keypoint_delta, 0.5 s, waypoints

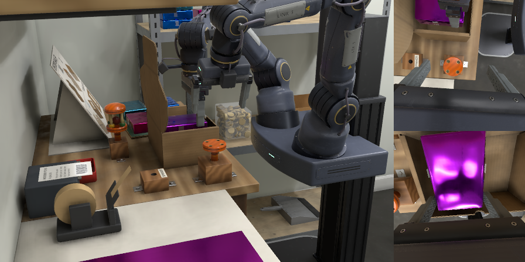R -14 365 1127, -1 100 0, -28 0 96, 91. L 46 290 981, -9 94 33, 96 0 27, 110. Base. Camera 479, -1 34 94, 100 3 0

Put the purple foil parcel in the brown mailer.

R499563501496500519508501478 L500500500 B500500500
